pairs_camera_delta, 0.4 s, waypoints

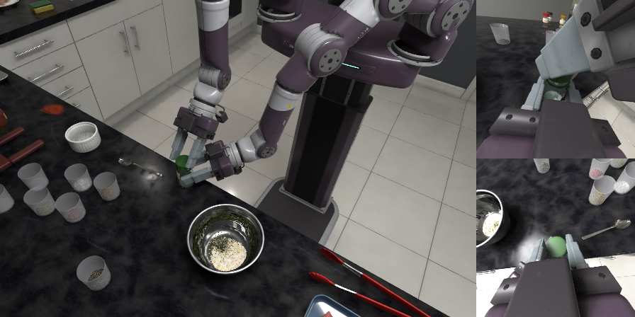R -139 2 777, -38 91 17, -84 -41 34, 41. L -141 38 818, -94 35 -2, -28 -71 64, 42. Camera 670, 3 -68 -73

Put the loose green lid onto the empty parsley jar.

R: position x=+0 y=+2 z=+3 grip=-10 | L: position x=+0 y=+0 z=+0 grip=-10
